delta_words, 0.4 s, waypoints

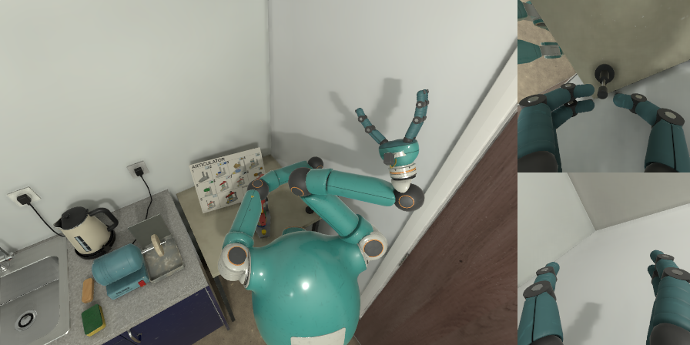R 298 363 561, -23 -77 60, 68 -57 -47, 126, tips 0 -75 146, 12 74 147, -12 74 147. L 217 1088 858, 1 100 -4, 1 4 100, 23, tips 0 21 129, 12 -20 131, -12 -20 131. Base. Camera 2045, -4 72 70, 100 5 0

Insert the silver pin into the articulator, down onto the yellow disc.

R right 0i500500500m500500500 L down 15 tipaway 0 close 1i500500500m500500500 B500500500
